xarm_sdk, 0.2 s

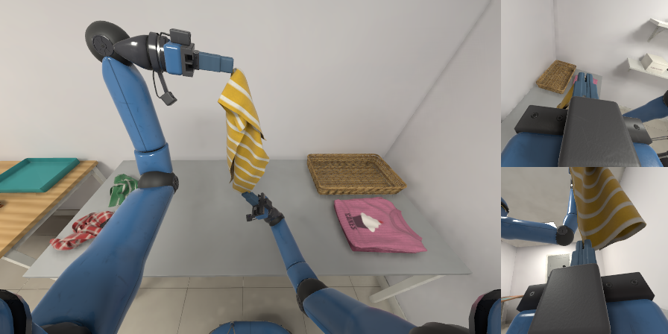R 527 16 1137, 4 60 80, 99 -11 4, 2. L 552 52 1568, 18 -97 -17, -98 -18 0, 2. Base. Head 0 42. Camera 114 0 1650, 74 0 -67, 0 -100 0
right.set_servo_cartesian([527.4, 15.9, 1137.2, 2.6, -36.9, -97.8])
right.set_gripper_position(18)
left.set_servo_cartesian([552.1, 51.9, 1567.7, 179.7, -80.0, -79.0])
left.set_gripper_position(16)
base.move(0.0, 0.0, 0.0)
head.move(0.0, 42.0)

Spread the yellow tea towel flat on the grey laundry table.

right.set_servo_cartesian([527.5, 12.7, 1139.0, 0.2, -38.1, -94.9])
right.set_gripper_position(4)
left.set_servo_cartesian([553.5, 55.9, 1566.3, 170.4, -80.1, -69.4])
left.set_gripper_position(0)
base.move(-0.1, -0.1, 0.0)
head.move(0.0, 42.2)
